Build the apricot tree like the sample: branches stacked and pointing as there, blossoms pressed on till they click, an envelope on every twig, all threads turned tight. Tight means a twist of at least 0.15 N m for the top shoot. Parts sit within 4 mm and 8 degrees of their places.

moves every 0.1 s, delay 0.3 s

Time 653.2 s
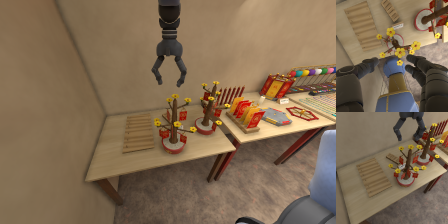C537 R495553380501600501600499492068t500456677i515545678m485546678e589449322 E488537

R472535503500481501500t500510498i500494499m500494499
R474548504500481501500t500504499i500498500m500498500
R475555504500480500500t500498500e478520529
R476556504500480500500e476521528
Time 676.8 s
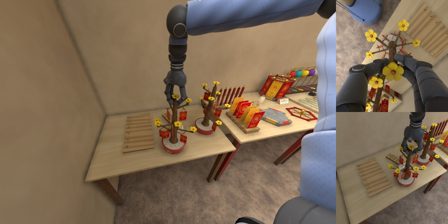C537 R509586381501600500429500571014t500481677i515515678m485518678e609480344 E488537

R500484499t500492500i500511500m500508500e498485488
R499480499t500484500i500518500m500516500e496481485
R499476499t500478500i500523500m500522500e497482486
R499471498t500478500i500524500m500523500e498485488
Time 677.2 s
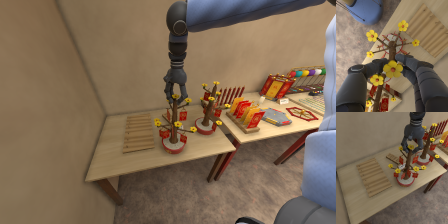C537 R509582381501600501429500571021t500477677i515519678m485522678e608474339 E488537

R499469499m500515500e498487488
R499472499e495483484
R499475499e493478481
R499482498e494484487
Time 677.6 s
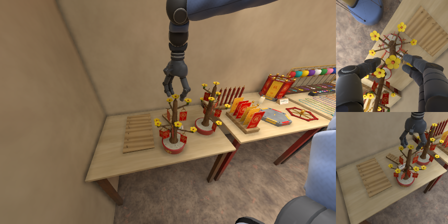C537 R509572381500600501429500571070t500453677i515545679m485546678e606466333 E488537

R499488498
hold
hold
R499499499
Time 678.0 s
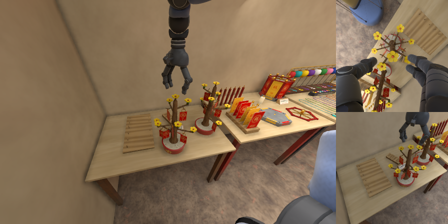C537 R509563381501600501429500571079t500449677i515550679m485550678e604459327 E488537

hold
hold
R506502475
R514506453e530505486
